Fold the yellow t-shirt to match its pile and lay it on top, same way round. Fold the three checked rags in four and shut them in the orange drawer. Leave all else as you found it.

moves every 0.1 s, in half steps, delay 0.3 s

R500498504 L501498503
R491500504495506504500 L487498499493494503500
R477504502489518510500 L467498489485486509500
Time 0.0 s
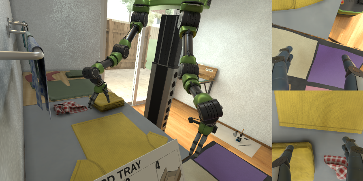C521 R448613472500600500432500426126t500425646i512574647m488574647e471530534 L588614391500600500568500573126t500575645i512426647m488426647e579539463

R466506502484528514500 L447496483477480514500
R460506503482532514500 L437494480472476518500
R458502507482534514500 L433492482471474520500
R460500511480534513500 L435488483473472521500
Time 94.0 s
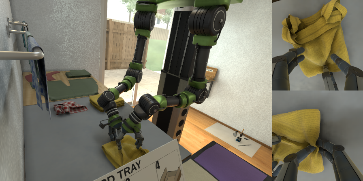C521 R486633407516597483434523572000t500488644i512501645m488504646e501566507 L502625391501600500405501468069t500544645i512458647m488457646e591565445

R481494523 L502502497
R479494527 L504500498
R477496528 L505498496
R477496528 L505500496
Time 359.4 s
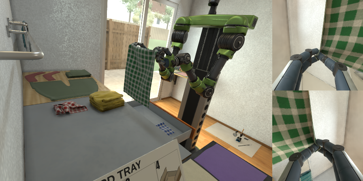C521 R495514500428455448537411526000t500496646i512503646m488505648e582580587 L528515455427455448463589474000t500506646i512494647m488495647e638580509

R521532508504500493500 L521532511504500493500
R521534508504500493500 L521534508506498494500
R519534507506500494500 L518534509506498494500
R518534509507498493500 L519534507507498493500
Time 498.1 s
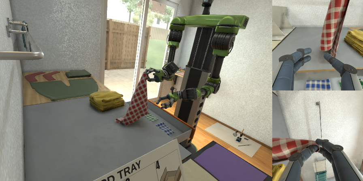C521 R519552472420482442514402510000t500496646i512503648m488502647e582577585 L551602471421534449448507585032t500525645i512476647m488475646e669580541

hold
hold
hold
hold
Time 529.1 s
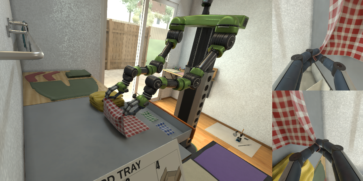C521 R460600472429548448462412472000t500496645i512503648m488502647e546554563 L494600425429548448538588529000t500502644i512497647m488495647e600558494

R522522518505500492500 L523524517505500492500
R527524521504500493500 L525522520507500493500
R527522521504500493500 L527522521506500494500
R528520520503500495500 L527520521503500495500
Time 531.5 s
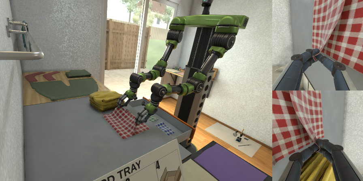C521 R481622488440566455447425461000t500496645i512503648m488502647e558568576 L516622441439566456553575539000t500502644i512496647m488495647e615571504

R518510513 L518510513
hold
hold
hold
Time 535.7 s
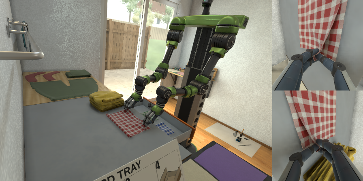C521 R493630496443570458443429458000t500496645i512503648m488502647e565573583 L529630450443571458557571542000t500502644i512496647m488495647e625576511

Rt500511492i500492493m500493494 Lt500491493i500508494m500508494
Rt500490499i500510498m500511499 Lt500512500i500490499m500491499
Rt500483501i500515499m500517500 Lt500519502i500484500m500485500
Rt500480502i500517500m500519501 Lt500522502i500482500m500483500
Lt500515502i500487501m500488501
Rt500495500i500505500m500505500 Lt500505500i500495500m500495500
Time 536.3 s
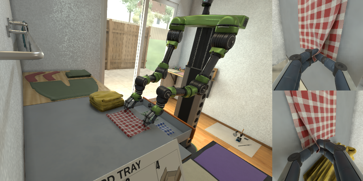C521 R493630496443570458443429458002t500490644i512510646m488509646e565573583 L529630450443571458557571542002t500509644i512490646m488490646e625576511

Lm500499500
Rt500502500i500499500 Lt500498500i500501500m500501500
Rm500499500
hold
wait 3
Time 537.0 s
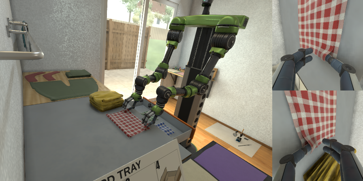C521 R493630496443570458443429458024t500479646i512520647m488521646e565573583 L529630450443571458557571542024t500521645i512480646m488480646e625576511

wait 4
R507494507 L508496505
R514492511 L515492510
R521488516 L519490514499500502500
R523488517499500502500 L521488516
R523488517 L521488516498500503500
R522488518 L521486516
R519482514 L519484514
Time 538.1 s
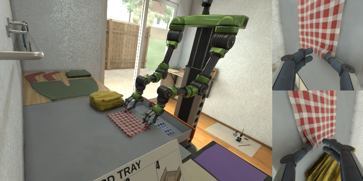C521 R495629498443570458443429458024t500479646i512520647m488521646e567575586 L531629452443571458557571542024t500521645i512480646m488480646e628578512

R518478513 L518478513501500498500
R516474512501500498500 L518474513
R516472512 L516472512
R516472512502500497500 L516472512501500498500
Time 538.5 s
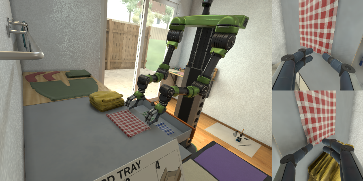C521 R499626500442570458444429458024t500479646i512520647m488520646e569576589 L534626454442570457556572542024t500521645i512480646m488480646e631579515

R516472512 L516472512502500497500
R516472512 L516472512
R514474511501500498500 L514474511
R511480509 L511480509501500498500
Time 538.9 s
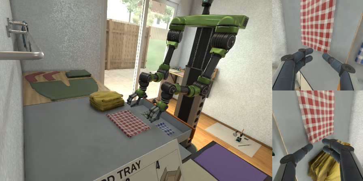C521 R501622502443571458443430458024t500479646i512520647m488520646e571577590 L537622456443571458557571542024t500521645i512480646m488480646e633579516

R506488506501500498500 L506488506
hold
hold
hold
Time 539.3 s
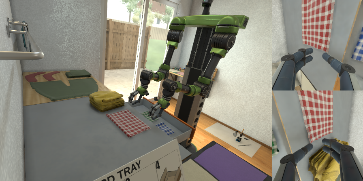C521 R503618504444572459442430457024t500479646i512520647m488520646e571578591 L539618457444572459558570543024t500521645i512480646m488480646e633580516

R500498493497510493500t500491500i500508500m500508500 L506498506508492503500t500509500i500491500m500491500
R497496486492520486500t500484500i500515500m500515500 L511496509514482504500t500516500i500485500m500485500
R496494481491528480500 L517494511520474506500
R494494480491530478500t500491500 L517494511523472505500t500509500
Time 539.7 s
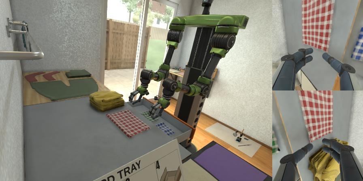C521 R503618504444572459442431457025t500479646i512520647m488521646e571577591 L539618457444572459558569543024t500521645i512480646m488480646e633580516

R495494478491530478500 L519494512523472505500m500496500
R494494480489530476500 L518494513523472505500
R496494481489530476500 L518494513523472505500
R496494481489530476500 L518494513523472505500
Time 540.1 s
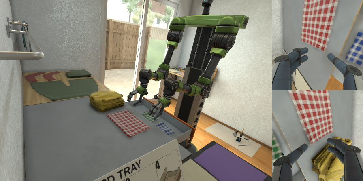C521 R502618500446576464429436471054t500464646i512534647m488535646e567575586 L541618459448575460549565558053t500536646i512466647m488466646e634580516

R496494481491530478500 L519494512523472505500
R494494480491530478500 L519494512523472505500
R494494480491530478500 L519494512523472505500
R494494480489530476500 L518494513523472505500
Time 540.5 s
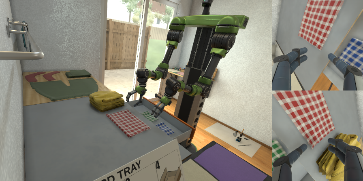C521 R502617497451581468417445488055t500463646i512535647m488535646e564573582 L544617461452579462536557573054t500537646i512465646m488465647e635580516

R494492480489530476500 L518496513523470505500
R495494482489530476500 L518496513525470506500
R495494482491530478500 L519494512525472506500
R496494481491532478500 L517494515523472505500
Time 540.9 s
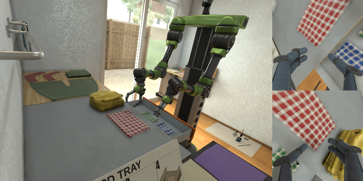C521 R501616493457586472410457506055t500463646i512535647m488535646e560570579 L547616463456583465521547585054t500537646i512465646m488465647e637580516

R500498481495532478500 L507498530522472499500
R503500483497534479500 L495502549522470495500
R507504488501536479500 L487504563521470492500
R509504489501538479500 L482504567520470491500
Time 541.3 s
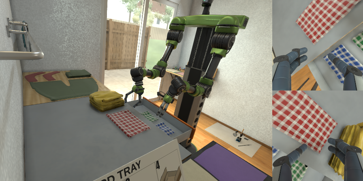C521 R500616490464590474408470525055t500463646i512535647m488535646e556568576 L550616465459586469505535593054t500537646i512465646m488465647e639581517

R510502488503538481500 L484504568520470491500
R510504488503536481500 L484504568520470491500
R509502486502536482500 L484504568520470491500
R509504489503536481500 L484504568521470489500
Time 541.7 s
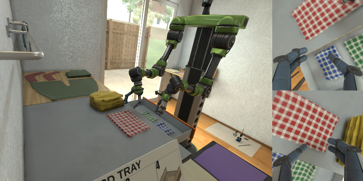C521 R501617487470594482412481544055t500463646i512535647m488535646e555565573 L548617475469591474489524596054t500537646i512465646m488465647e638581518

R509504489501538479500 L482504567521470489500
R507504488501538479500 L482504567520470491500
R507504488501538479500 L482504567520470491500
R509504489503536481500 L484504568520470491500
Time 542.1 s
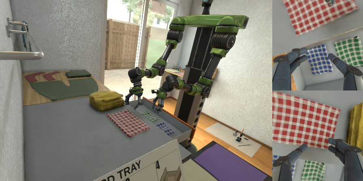C521 R502618485478597489422489562055t500463646i512535647m488535646e553563571 L545618486478596480473514595054t500537646i512465646m488465647e637581519

R509504489503536481500 L484504568521472492500
R509504489502534482500 L484504563520472491500
R507502493501524487500 L488502545515480495500
hold
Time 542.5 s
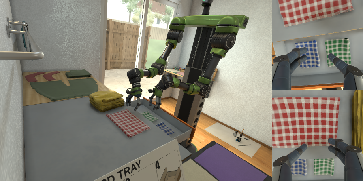C521 R504619483488599494437497577055t500463646i512535647m488535646e552561569 L542619497487598488457506590054t500537646i512465646m488465647e635580521

hold
R502498501
L502500501500500500500
hold
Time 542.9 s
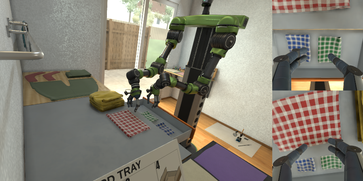C521 R505619482495600497447500585055t500463646i512535647m488535646e551560568 L540619504491599494448500585054t500537646i512465646m488465647e635580521

B503499501
L502498501 B511498503
B523497507
B534495510
B543494512
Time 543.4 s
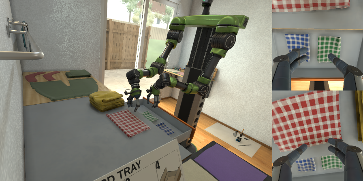C521 R504619481494600496447500585055t500463646i512535647m488535646e549560567 L540619504491599495448500585054t500537646i512465646m488465647e633580520

B548493514
B549493514
B546493514
B540495512
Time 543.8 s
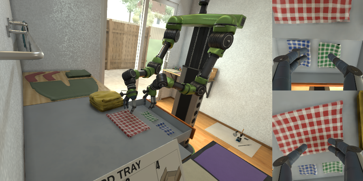C521 R494619470495600496444500583055t500463646i512535647m488535646e535560555 L529619494491599494445500584054t500537646i512465646m488465647e620580512

B531496510
B520497506
B509498503
hold
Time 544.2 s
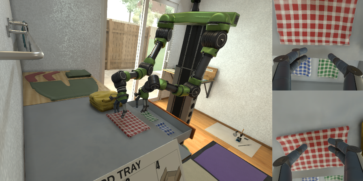C521 R481620455495600496441500581055t500463646i512535647m488535646e521560544 L516620480492599494442500581054t500537646i512465646m488465647e608580503

hold
hold
R498502499500502500500
R497502498
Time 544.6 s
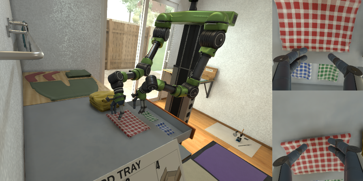C521 R480619453495600496440500580055t500463646i512535647m488535646e519560542 L514619478492599494441500581054t500537646i512465646m488465647e607580502

hold
hold
hold
R505504503 L502506501
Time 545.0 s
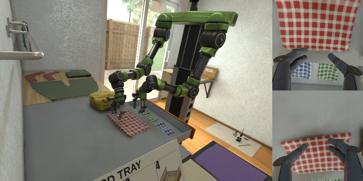C521 R480620452495600496441500581055t500463646i512535647m488535646e519560542 L514620478492599494441500581054t500537646i512465646m488465647e606580502

R508514503501500498500 L499514497501500498500
R511522502502500497500 L496522495502500497500
R512524500502500497500 L497524493503500495500
R511524502502500497500 L496524495
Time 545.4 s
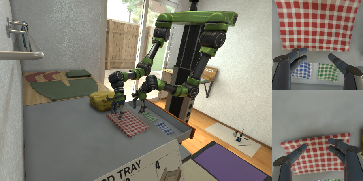C521 R480620453495600496441500581055t500463646i512535647m488535646e519560542 L514620478492599494441500581054t500537646i512465646m488465647e606580502

R511522502502498497500 L499524494502498497500
R511522502502498497500 L498524496502498497500
R511522502 L498524496
R510526504500500496500 L498526496502500497500
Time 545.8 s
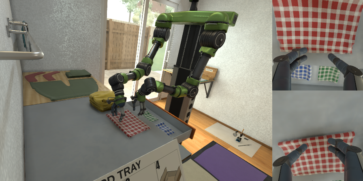C521 R482624453497600498441500581055t500463646i512535647m488535646e519559541 L513624477494600496441500581054t500537646i512465646m488465647e605580501

R507528504 L497528498
R504530505 L498530499
R502528504501500498500 L500530500499500497500
R502520504 L500520500
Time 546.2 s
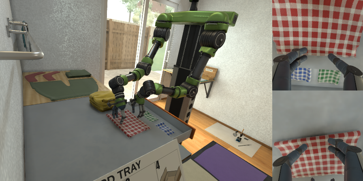C521 R483628453499600498441501580055t500463646i512535647m488535646e519558540 L512629476496600497441500580054t500537646i512465646m488465647e603579500

hold
hold
hold
L501500503
